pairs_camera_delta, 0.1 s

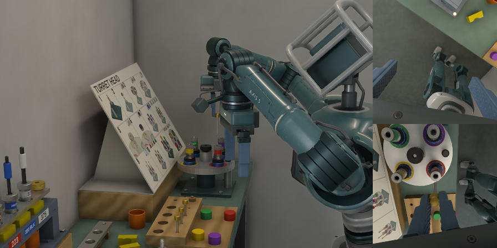R 100 -36 1937, 0 97 22, 100 0 0, 14. L 106 82 1287, 2 97 23, -16 -22 96, 110. Base. Camera 1670, -1 -97 -23

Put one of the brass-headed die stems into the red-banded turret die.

R: position x=+1 y=+11 z=+7 rotation rx=+0.2 ry=+0.0 rz=-0.1 grip=-7 | L: position x=+0 y=+0 z=+0 | base forward=+0 left=+0 turn_left=+0.0
